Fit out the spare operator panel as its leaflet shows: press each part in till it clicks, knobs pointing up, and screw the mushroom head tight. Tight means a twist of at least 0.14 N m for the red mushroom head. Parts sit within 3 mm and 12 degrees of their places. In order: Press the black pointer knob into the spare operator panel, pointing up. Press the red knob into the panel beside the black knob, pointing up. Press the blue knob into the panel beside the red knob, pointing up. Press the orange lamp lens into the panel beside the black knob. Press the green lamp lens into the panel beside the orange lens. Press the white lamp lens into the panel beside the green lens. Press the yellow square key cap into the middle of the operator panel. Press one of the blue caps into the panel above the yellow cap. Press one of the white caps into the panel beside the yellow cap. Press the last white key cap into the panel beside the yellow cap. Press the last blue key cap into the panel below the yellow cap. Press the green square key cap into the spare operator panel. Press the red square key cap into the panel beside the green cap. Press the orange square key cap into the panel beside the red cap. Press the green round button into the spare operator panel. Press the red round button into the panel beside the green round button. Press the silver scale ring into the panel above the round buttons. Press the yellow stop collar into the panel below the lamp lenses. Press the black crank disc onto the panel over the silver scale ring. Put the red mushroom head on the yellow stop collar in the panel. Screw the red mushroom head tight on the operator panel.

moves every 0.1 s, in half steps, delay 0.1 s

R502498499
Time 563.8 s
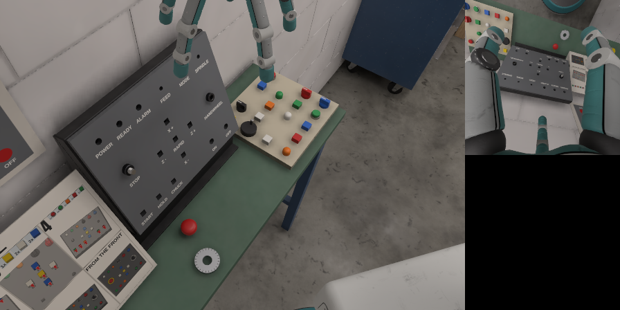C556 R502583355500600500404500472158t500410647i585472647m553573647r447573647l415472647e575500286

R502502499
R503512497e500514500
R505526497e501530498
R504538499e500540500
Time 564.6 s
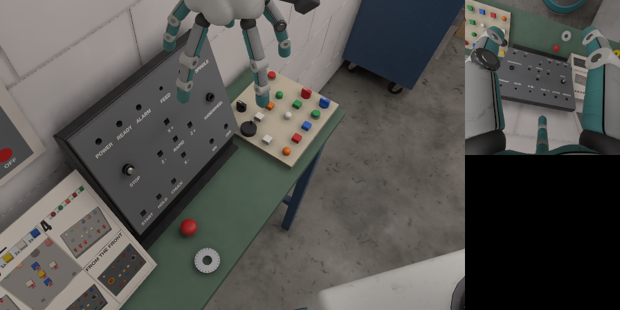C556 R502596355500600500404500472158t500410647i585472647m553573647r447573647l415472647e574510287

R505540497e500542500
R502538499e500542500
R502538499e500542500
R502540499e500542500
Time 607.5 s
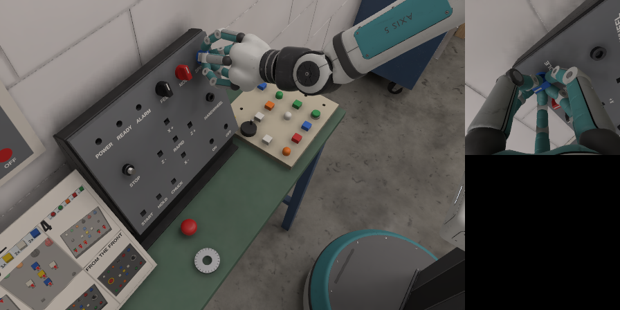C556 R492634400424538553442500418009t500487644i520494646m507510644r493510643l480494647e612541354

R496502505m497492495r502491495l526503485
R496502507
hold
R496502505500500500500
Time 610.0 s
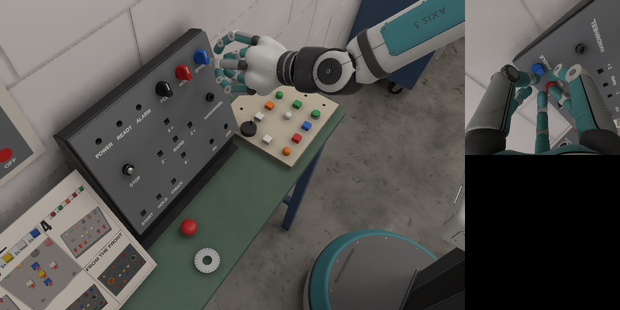C556 R504631390427546550445502417023t500480645i523493647m511516645r489515644l475492647e628534350

R570516436488488470500r498503502
R564524443488488470500m502502501
R559534450488488470500r499502500
R556542455488488470500r499501500
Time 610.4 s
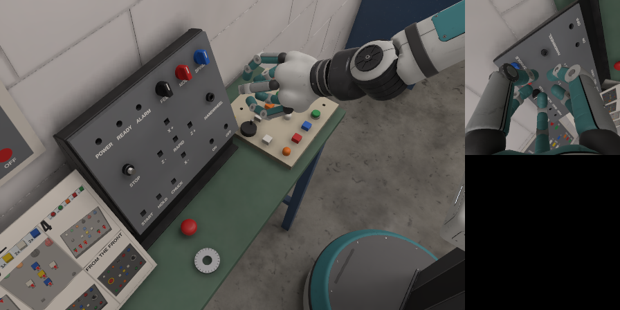C556 R517635377434563541452506413030t500476646i523493646m513519646r486519646l477493647e638531348

R554550463486488469500
R553560473486488469500
R551566487486488467500
R546572498486488467500
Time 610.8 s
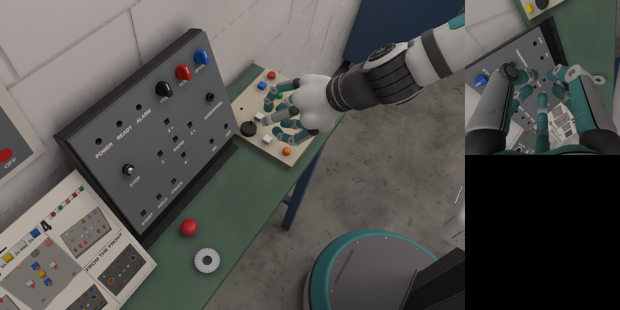C556 R531648368449582527462508408032t500476646i523493646m514519646r486519646l477493647e640531348

R540576513486488467500
R534578526486488467500
R529578537486488469500
R526578547486488469500
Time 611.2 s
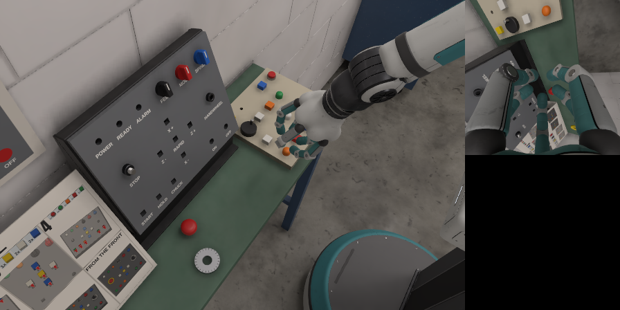C556 R538663371466593517471507405032t500476646i523493646m514519646r486519646l477493647e631533350

R520578555488488470500
R516578563488488470500
R511572565489490472500
R508564562491492479500
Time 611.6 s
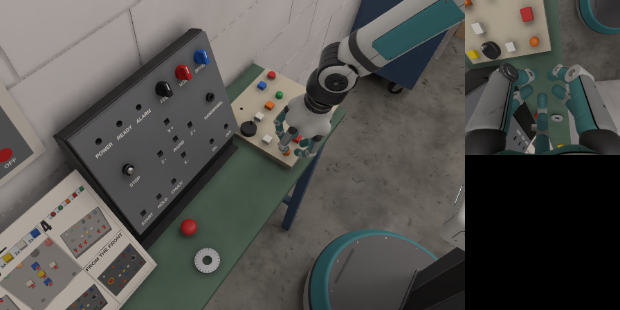C556 R543683384491600503482502402032t500476646i523493646m514519646r486519646l477493647e609544363

R508554548495494486500
R505542533500496494500
R503526518501498498500
hold
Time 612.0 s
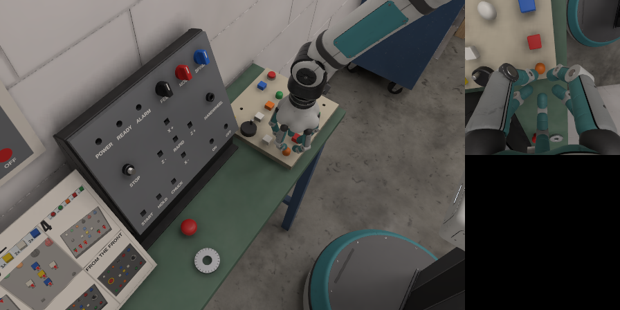C556 R544694393500600500485500401032t500476646i523493646m514519646r486519646l477493647e602550369

hold
hold
R501500502
R501514502
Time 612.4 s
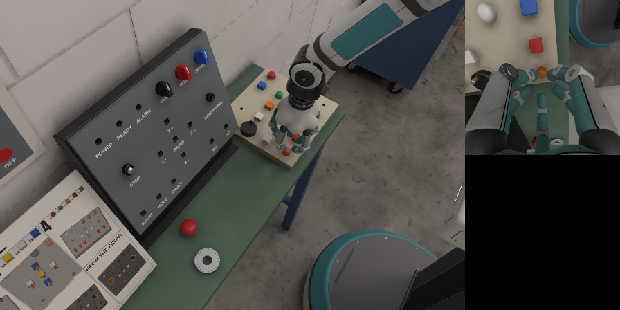C556 R544695393500600500486500401032t500476646i523493646m514519646r486519646l477493647e601551370

R502530501
R502538501
R502538501
R502528501
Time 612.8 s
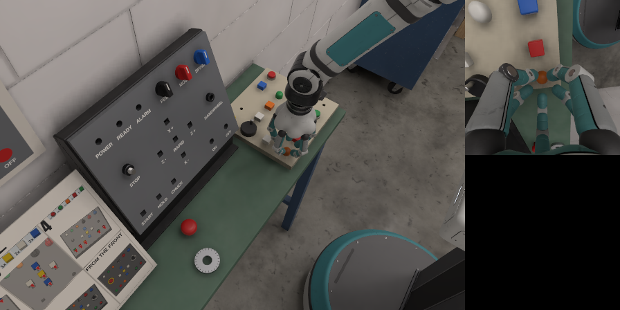C556 R544701394500600500486500401032t500476646i523493646m514519646r486519646l477493647e598554371

R504516501
R504506501
hold
hold
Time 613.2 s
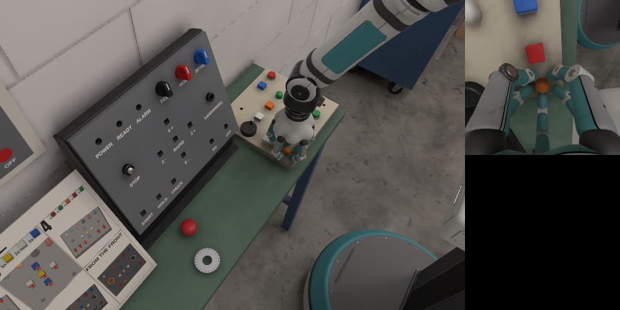C556 R544705394500600500486500401032t500476646i523493646m514519646r486519646l477493647e595557372

Rt500503500i497501500m498498500r502498500l504501499
Rt500506500i494502500m496495500r504495500l506502499
Rt500509500i496501500m494492500r506492500l505502500
Rt500504500i495501500m497496500r503496500l504501500
Rt500504500i495501500m497496500r503496500l504501500
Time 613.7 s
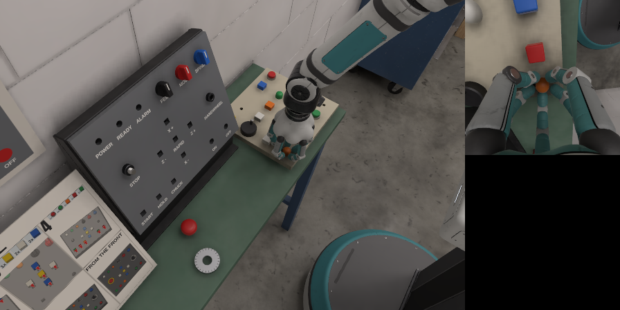C556 R544705394500600500486500401020t500483647i519494647m511515647r489515647l482494647e595557372

Rt500499500i495502500m500500499r500500499l505501500
R502500501t500506497i494502496m495493495r505493495l507502496
Rt500511493i487505491m490486490r510486490l514505491
Rt500516491i481506486m486482486r514482486l520506486
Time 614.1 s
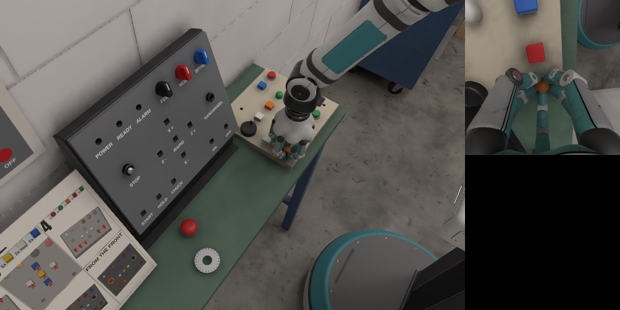C556 R544705394500600500486500401019t500483647i516495647m510514647r490514647l484495647e595557372

Ri481506488m487482488r513483488l519506488
Rt500514492i482506488l518506488
R502486499
R502464499m488483487
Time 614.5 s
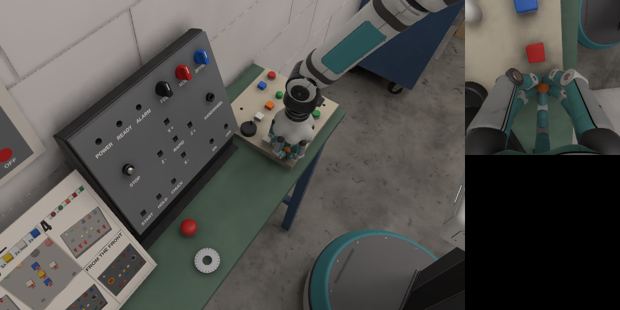C556 R544705394500600500486500401016t500484646i515495646m509513646r491513646l485495646e596556372

R496442493501500502500
R486424484505500505500
R476414475509500511500
R469408469512500518500
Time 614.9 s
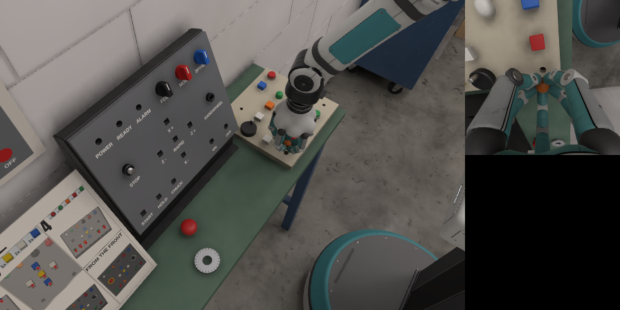C556 R541692391497600503485502401016t500484646i515495646m509513646r491513646l485495646e604548366

R466408464514500523500
R460410464518500526500
R458414464519500528500
R454416462521500529500
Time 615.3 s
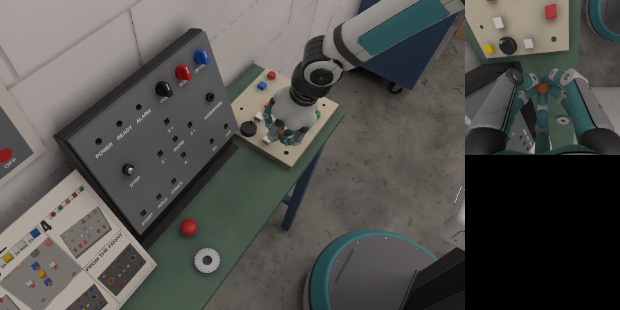C556 R534674385482597513485510402016t500484646i515495646m509513646r491513646l485495646e614540358

R452420462521500531500
R451424461521500531500
R448428463521500531500
R444430464521500531500
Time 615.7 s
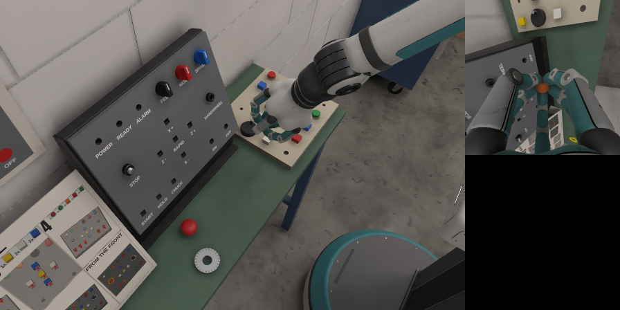C556 R522657377461588528481522404016t500484646i515495646m509513646r491513646l485495646e624535351

R439436465521500531500
R433438463523500531500
R427442463523500531500
R423446464521500531500
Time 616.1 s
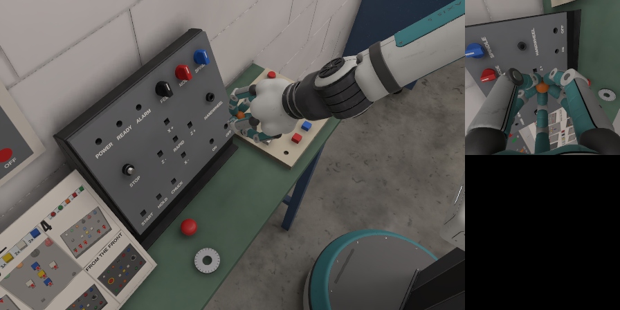C556 R508642369443571541475532409016t500484646i515495646m509513646r491513646l485495646e624535346

R416456466519500530500
R410466471519500528500
R408478479518500526500
R414492489514500523500
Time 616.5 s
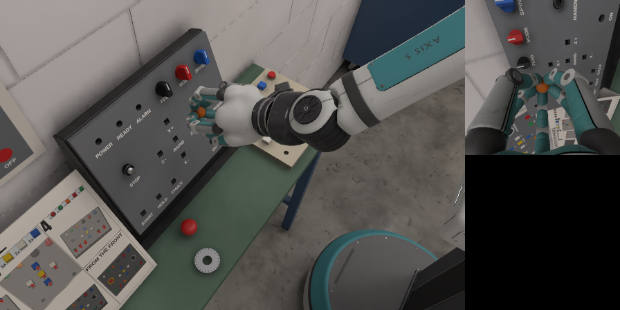C556 R488632361430551550467539414016t500484646i515495646m509513646r491513646l485495646e614540341

R428502499510500515500
R448508508506500508500
R472508513503500505500
R492502508
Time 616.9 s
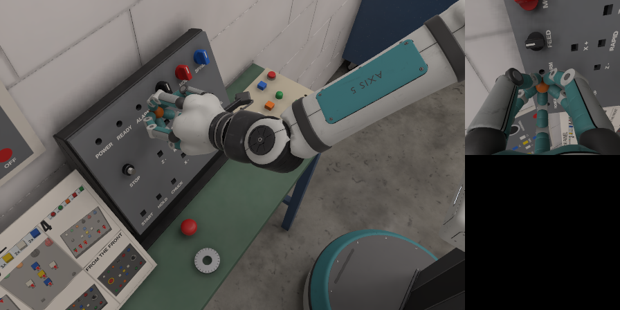C556 R471632360425539554462542417016t500484646i515495646m509513646r491513646l485495646e601548339

R501498502m489482487
hold
hold
R498502506
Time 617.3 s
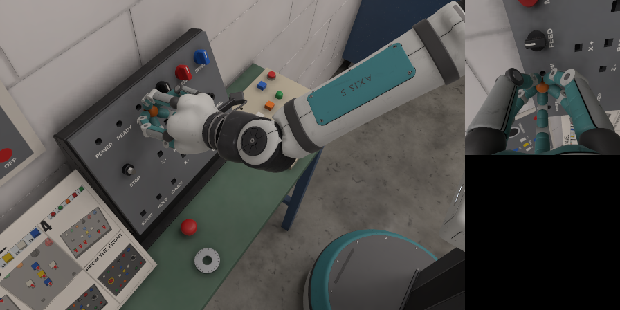C556 R470632361425537554462542418016t500484646i516495646m509513646r491513646l485495646e599549339

R491504510500498500500
R488506513
R489504511500500500500
R492504508
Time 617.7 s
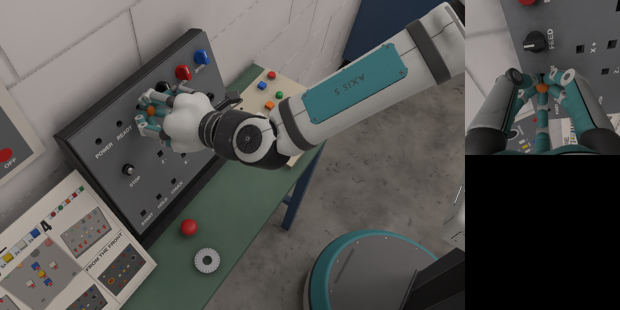C556 R468634362424538553463542417016t500484646i516495646m509513646r491513646l485495645e598550340

R494502507
R493500509
R493502509
R493504509
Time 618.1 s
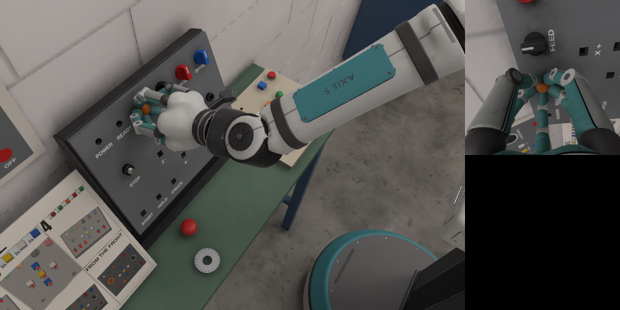C556 R465635364424538553463542417016t500484646i516495646m509513646r491513646l485495645e596552340

R494502507
R496502507
R496502507
hold
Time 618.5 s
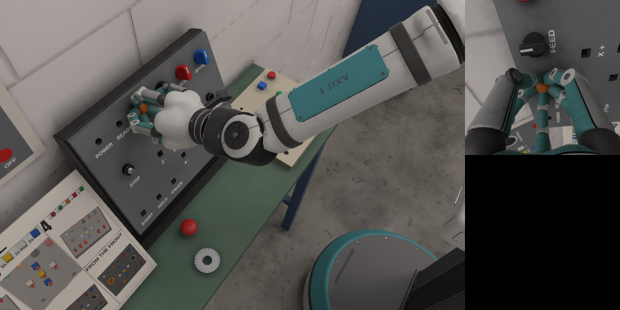C556 R464635365424538553463542417016t500484646i516495646m509513646r491513646l485495645e594553341

hold
R501500502
R506498500
hold
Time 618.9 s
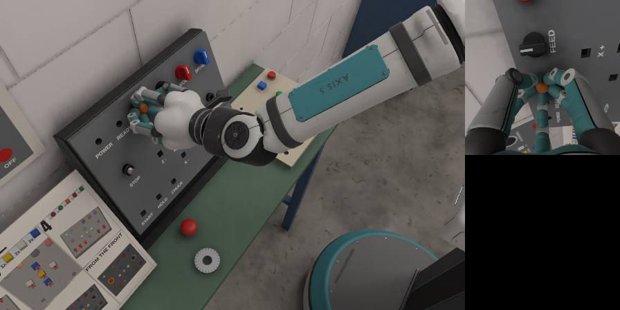C556 R464635365424538553463542417016t500484646i516495646m509513646r491513646l485495645e595553341

hold
Rt500511494i486505492m492486491r509488492l513504492
R503498503t500504498i495502497m497495497r503496497l505501497
Rt500499500i501500500m500501500r500501500l499500500
hold
Rt500499500m501500500r500500499
Ri501500500m501500500r500500499l500500499
Rt500497500i503499500m502502500r499502500l498499500
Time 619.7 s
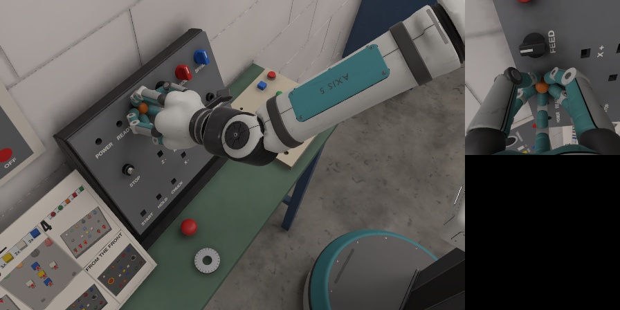C556 R464635365424538553463542417020t500482646i517494646m511515647r489515646l483495646e595553341

Rr499502500l498499500
R506496500t500499500i501500500m501501500r500501500l499499500
R520488489t500496500i503499500m504504500r497503500l497499500
R537482477499500498500m503504500r497503500l496499500
R564482478492502492500i503499500
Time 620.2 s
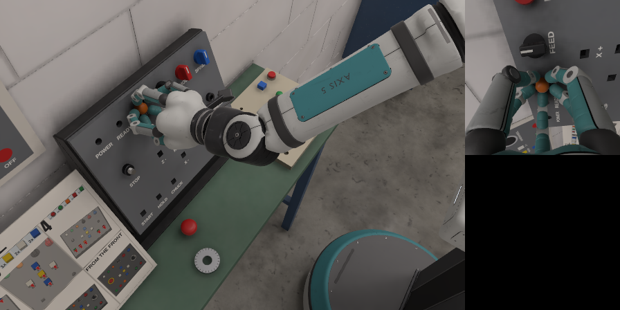C556 R466635364424538553463542417025t500479646i520493646m512516646r488516646l481494646e596552340

R582490489485506486500i502499501l498499501
R589506514480508482500l499499501
R589524539477508477500r500501500
R580536555476508475500
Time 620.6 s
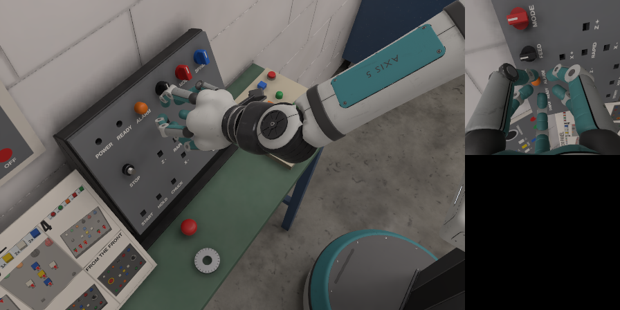C556 R482634362430549552464538415032t500476646i523492647m514520646r486519646l477493646e608543341

R573540560474508474500
R566540562474508474500
R560538562474508474500
R555540563475510472500
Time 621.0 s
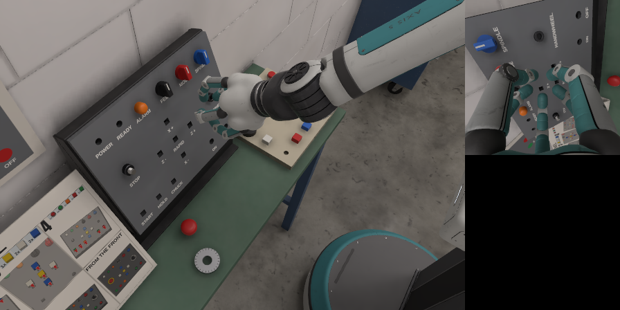C556 R498643375444570544465528411033t500476646i523492647m515520646r486520646l477492647e615539347

R553540564475510472500
R551542564474508474500
R550542566476508475500
R549542570476508475500
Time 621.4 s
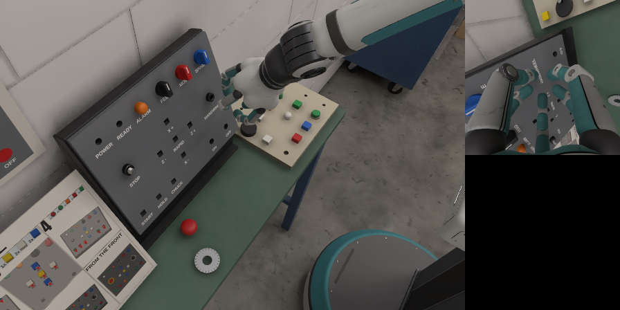C556 R509653388462587532463518409033t500476646i523492647m515520646r486520646l477492647e615539354

R549544572474508474500
R548546574474508474500
R549548578476508475500
R548550580477508477500
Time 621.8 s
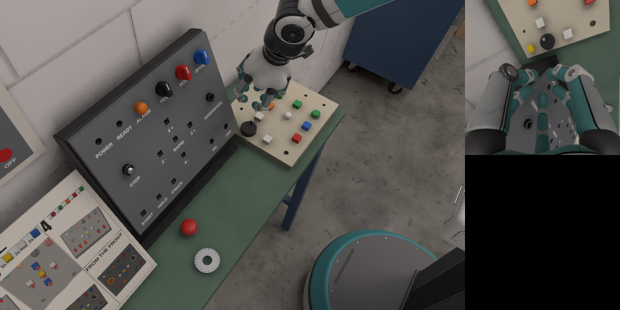C556 R520663404482597516460508409033t500476646i523492647m515520646r486520646l477492647e609544364

R548550580479506480500
R548550580486504484500
R547552579492504490500
R545552579495502495500
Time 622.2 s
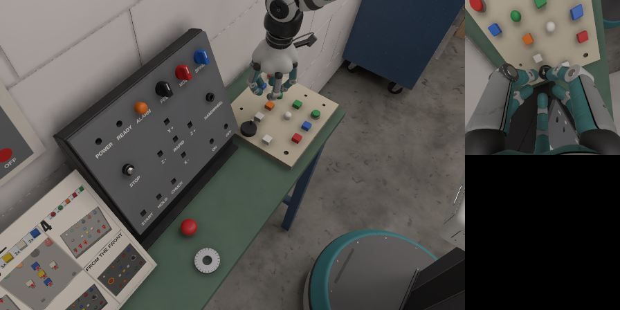C556 R530675421498600502457501410033t500476646i523492647m515520646r486520646l477492647e603553377

R543552578
R540552573
R534550563
R525544544
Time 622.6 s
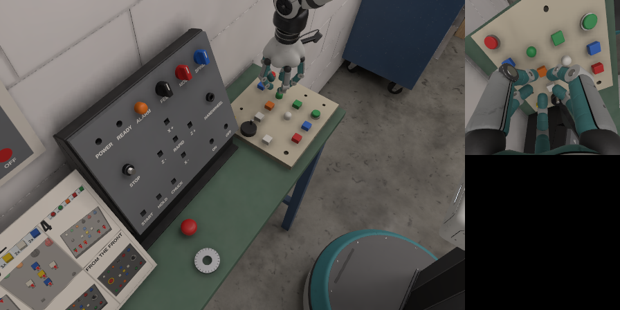C556 R539687438500600499456499410033t500476646i523492647m515520646r486520646l477492647e602560389

R515536527
R507520512
hold
hold
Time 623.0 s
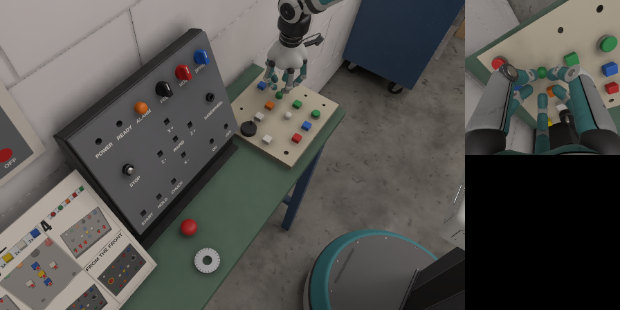C556 R542695445500600499456499410033t500476646i523492647m515520646r486520646l477492647e601566394

hold
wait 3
R501498498
hold
hold
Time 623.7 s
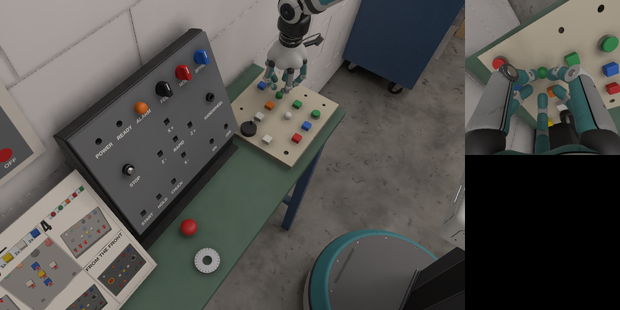C556 R542695445500600500456500410033t500476646i523492647m515520646r486520646l477492647e600566394

hold
R502514499
R502530499
R502540501
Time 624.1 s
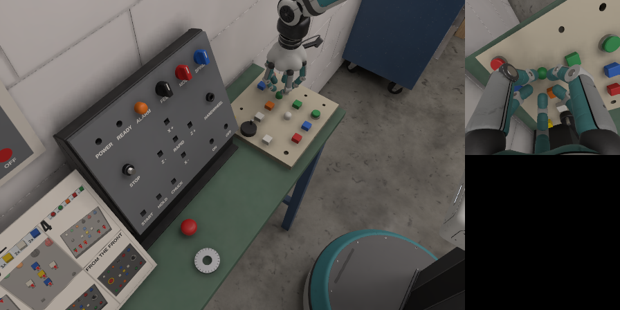C556 R542697444500600500456500410033t500476646i523492647m515520646r486520646l477492647e600566394

R504538501
R504528499
R502516499
R502508499
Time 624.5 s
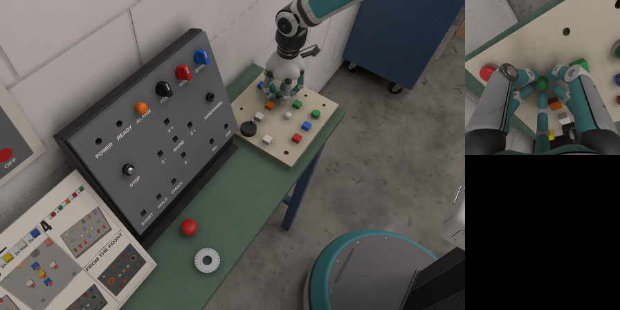C556 R542705445500600500456500410033t500476646i523492647m515520646r486520646l477492647e598571396

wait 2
Rt500501500i498501500m499499500r500499500l502501500
Rt500504500i495502500m497496500r502496500l505502500
Rt500508500i495502500m495493500r504494500
Rt500504500i495502500m497496500r506493500l505502500
